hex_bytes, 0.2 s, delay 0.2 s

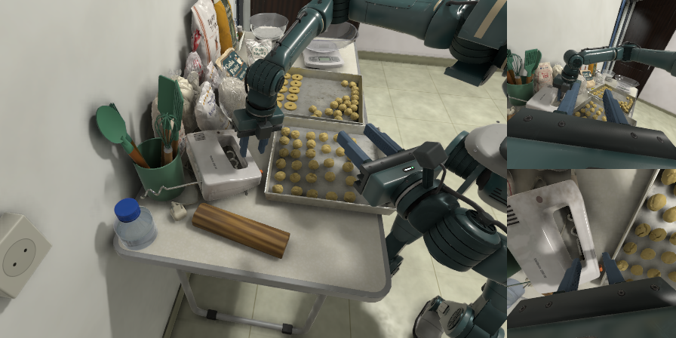R 5 521 559, -12 99 4, 92 10 39, 40. L 178 322 382, -38 0 92, 92 -1 38, 44. Camera 1323, 1 73 69, 100 -1 0

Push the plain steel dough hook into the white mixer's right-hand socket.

802859751800800800A3280080080080080080099A
